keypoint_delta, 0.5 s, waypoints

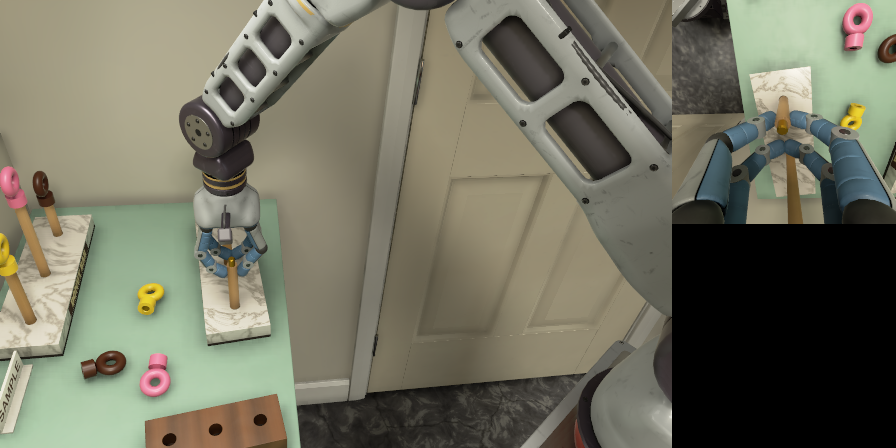R -125 644 643, 0 100 0, -99 0 -14, 11, tips 18 -14 146, 18 13 145, -18 6 144, -18 -5 144. Base. Camera 758, 4 66 75, 100 -6 0

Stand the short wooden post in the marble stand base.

R500511500488501498510501501t500509496i500486495m500490496r500510496 B500500500
